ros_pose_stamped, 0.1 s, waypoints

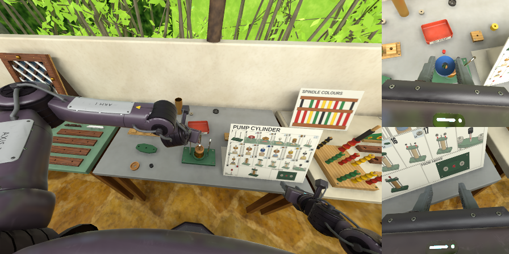R 368 -423 97, 68 -18 -71, -25 -97 0, 50. L 509 42 262, 68 -19 -70, -27 -96 0, 38. Base. Camera 133 7 710, 67 7 -74, 10 -99 0
right_pose: {position: {x: 0.3677, y: -0.4227, z: 0.0971}, orientation: {x: 0.916, y: -0.119, z: 0.380, w: 0.047}}
right_gripper: {position: 0.0498}
left_pose: {position: {x: 0.5095, y: 0.0415, z: 0.2624}, orientation: {x: 0.915, y: -0.123, z: 0.382, w: 0.053}}
left_gripper: {position: 0.0382}
base: {forward: 0.0000, left: 0.0000, turn_left: 0.000}

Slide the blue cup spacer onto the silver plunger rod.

right_pose: {position: {x: 0.3677, y: -0.4226, z: 0.0973}, orientation: {x: 0.917, y: -0.116, z: 0.379, w: 0.050}}
left_pose: {position: {x: 0.4907, y: 0.0102, z: 0.2565}, orientation: {x: 0.915, y: -0.119, z: 0.382, w: 0.052}}
left_gripper: {position: 0.0289}
base: {forward: 0.0003, left: -0.0001, turn_left: 0.000}
